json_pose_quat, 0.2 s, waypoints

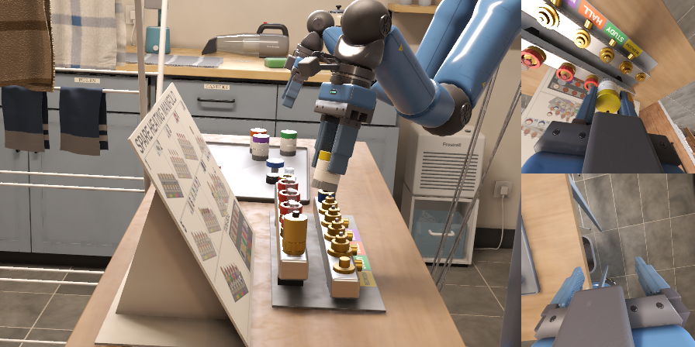R 518 -323 953, 34 0 -94, 0 -100 0, 94. L 476 670 1030, 20 22 -95, -43 89 12, 39. Base. Camera 581 1864 1338, 0 -96 -27, -100 -1 5
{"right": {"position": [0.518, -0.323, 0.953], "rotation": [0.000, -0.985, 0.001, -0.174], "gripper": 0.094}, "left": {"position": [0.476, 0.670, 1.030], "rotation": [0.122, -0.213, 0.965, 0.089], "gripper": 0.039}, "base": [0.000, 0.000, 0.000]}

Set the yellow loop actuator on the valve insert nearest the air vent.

{"left": {"position": [0.468, 0.696, 1.015], "rotation": [0.069, -0.258, 0.962, 0.053], "gripper": 0.029}}
